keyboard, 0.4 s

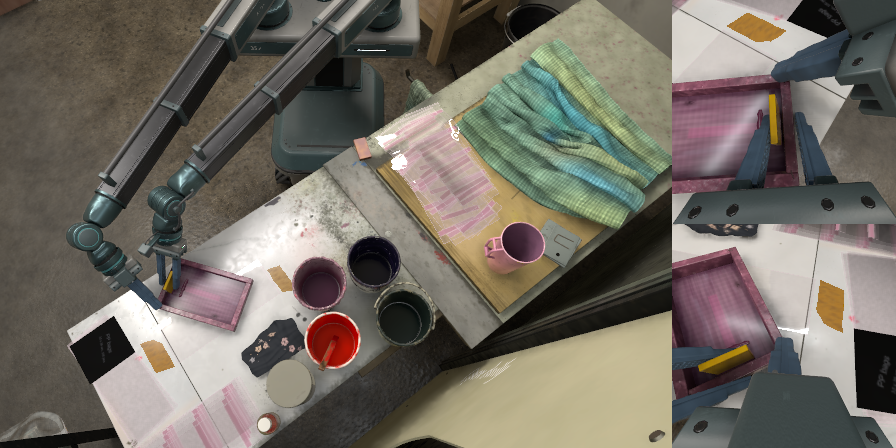R -467 1118 222, 47 73 -50, -73 0 -69, 0. L -446 1131 281, -18 78 -60, -96 0 28, 28. Camera 1153, -1 93 36, 100 1 0

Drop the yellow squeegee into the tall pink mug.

L> d5 r16 k5 j2
